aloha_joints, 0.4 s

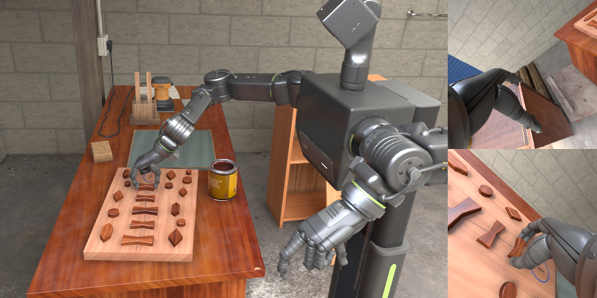R joints 75 54 -90 111 40 -73 81, 542 -224 43, 0 0 -100, 97 -25 0, 40, tips 13 13 105, 20 65 105, 5 65 105, -9 36 47, -18 35 42. L joints 46 127 -40 124 112 -50 9, 353 446 272, 0 0 -100, -100 0 0, 81, tips 13 10 103, 20 -89 104, 5 -90 105, -8 -33 60, -17 -32 54. Torso joints 790. Base. Camera 640 907 720, -25 -86 -44, -96 26 4
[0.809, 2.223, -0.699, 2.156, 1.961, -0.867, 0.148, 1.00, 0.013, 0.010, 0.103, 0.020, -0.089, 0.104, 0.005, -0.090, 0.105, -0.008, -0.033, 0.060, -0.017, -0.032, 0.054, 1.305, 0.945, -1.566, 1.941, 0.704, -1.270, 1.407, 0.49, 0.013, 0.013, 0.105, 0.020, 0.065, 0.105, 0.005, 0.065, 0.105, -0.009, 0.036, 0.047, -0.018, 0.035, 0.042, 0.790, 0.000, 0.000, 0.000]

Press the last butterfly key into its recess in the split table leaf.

[0.809, 2.223, -0.699, 2.156, 1.961, -0.867, 0.148, 1.00, 0.013, 0.010, 0.103, 0.019, -0.089, 0.104, 0.006, -0.090, 0.105, -0.008, -0.033, 0.057, -0.018, -0.032, 0.050, 1.298, 0.942, -1.569, 1.936, 0.696, -1.265, 1.412, 0.31, 0.014, 0.026, 0.103, 0.019, 0.059, 0.104, 0.005, 0.059, 0.104, -0.009, 0.036, 0.047, -0.018, 0.035, 0.042, 0.790, 0.000, 0.000, 0.000]
